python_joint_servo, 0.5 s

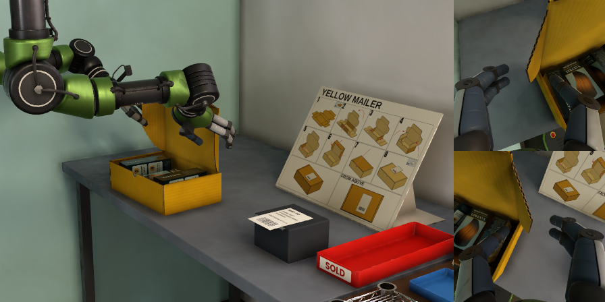R joints 12 -8 100 52 -86 30, 525 -175 978, 69 24 -68, 44 -89 13, 66, tips 0 -42 146, 12 41 147, -12 40 146. L joints 10 -8 100 52 -85 32, 526 162 978, 69 -24 -69, -44 -89 -13, 65, tips 0 42 146, 12 -41 147, -12 -40 147. Torso joints 801. Base. Camera -445 -1479 1398, 59 76 -27, 79 -61 0
right.servo_j([0.216, -0.143, 1.747, 0.910, -1.508, 0.528])
right.gripper.move(0.066)
right.move_thumb(0.000, -0.042, 0.146)
right.move_index(0.012, 0.041, 0.147)
right.move_middle(-0.012, 0.040, 0.146)
left.servo_j([0.176, -0.144, 1.748, 0.909, -1.483, 0.553])
left.gripper.move(0.065)
left.move_thumb(0.000, 0.042, 0.146)
left.move_index(0.012, -0.041, 0.147)
left.move_middle(-0.012, -0.040, 0.147)
torso.move(0.801)
base.move(0.000, 0.000, 0.000)

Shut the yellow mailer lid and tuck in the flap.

right.servo_j([0.306, -0.018, 1.628, 0.825, -1.799, 0.121])
right.move_index(0.012, 0.040, 0.147)
right.move_middle(-0.012, 0.040, 0.147)
left.servo_j([0.271, -0.025, 1.635, 0.828, -1.778, 0.144])
